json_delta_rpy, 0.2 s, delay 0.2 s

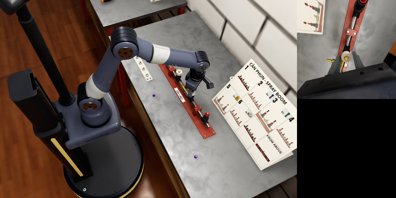R 535 -141 118, 0 0 -100, -85 -53 0, 38. Base. Camera 57 -695 1130, 22 50 -84, 92 -40 0

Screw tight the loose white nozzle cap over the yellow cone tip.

{"arm": {"position": {"x": -0.3, "y": 0.2, "z": 0.4}, "rotation": {"roll": 0.0, "pitch": 0.1, "yaw": -1.0}, "grip": 0.16}}
